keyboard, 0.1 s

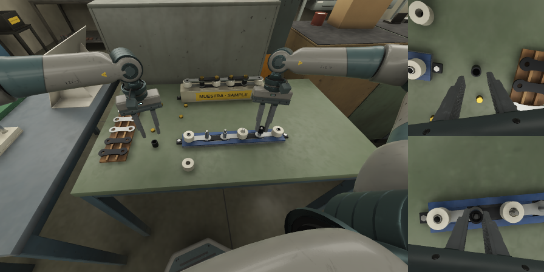R 240 474 456, -3 97 -24, -99 0 16, 25. L -206 449 412, 0 100 0, -93 0 -36, 44. Camera 533, 0 75 66, 100 0 0

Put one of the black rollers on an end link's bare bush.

R> f3 x11
